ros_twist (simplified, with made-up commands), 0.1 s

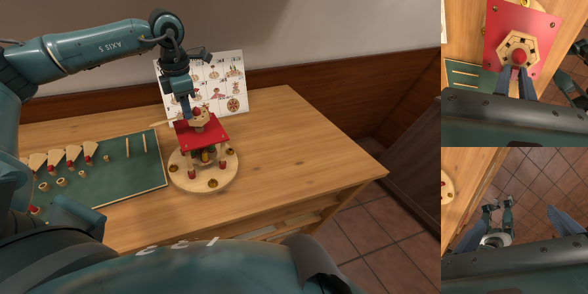R 387 -286 534, 0 0 -100, 0 -100 0, 110. L 461 287 256, 6 -5 -100, -71 -70 -1, 16. Base. Head 23 46. Camera 104 31 556, 64 27 -72, 39 -92 0

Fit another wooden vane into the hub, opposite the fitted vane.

right_twist: {linear: {x: 0.000, y: 0.000, z: 0.000}, angular: {x: 0.00, y: 0.00, z: 0.00}}
right_gripper: {position: 0.110}
left_twist: {linear: {x: -0.007, y: 0.003, z: 0.053}, angular: {x: 0.00, y: 0.00, z: 0.00}}
left_gripper: {position: 0.026}
cmd_vel: {linear: {x: 0.000, y: 0.000}, angular: {z: 0.00}}
head: {pan: 0.00, tilt: 0.00}
